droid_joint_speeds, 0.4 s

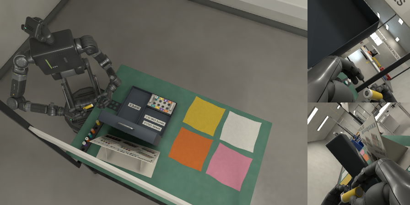R joints 34 33 -58 110 77 -10 58, 404 77 1001, -21 98 0, 98 21 0, 13, tips 15 32 124, 24 58 125, 6 61 125, -10 42 56, -22 42 51. L joints -12 12 18 125 88 -53 30, 384 173 999, 20 -98 1, -98 -20 0, 38, tips 15 -20 125, 24 -74 126, 6 -73 126, -10 -40 66, -21 -39 60. Torso joints 312. Base. Camera 1252 339 2564, -43 12 -90, 30 95 -1

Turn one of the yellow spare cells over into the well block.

[0.00, 0.00, 0.00, 0.00, 0.00, 0.00, 0.00, 1.00, 0.000, 0.000, 0.000, 0.000, 0.000, 0.000, 0.000, 0.000, 0.000, 0.000, 0.000, 0.000, 0.000, 0.000, 0.000, -0.03, 0.06, -0.30, 0.02, -0.12, 0.34, 0.06, 0.60, 0.000, 0.000, 0.000, 0.000, 0.000, 0.000, 0.000, 0.000, 0.000, 0.000, 0.000, 0.000, 0.000, 0.000, 0.000, 0.000, 0.000, 0.000, 0.000]
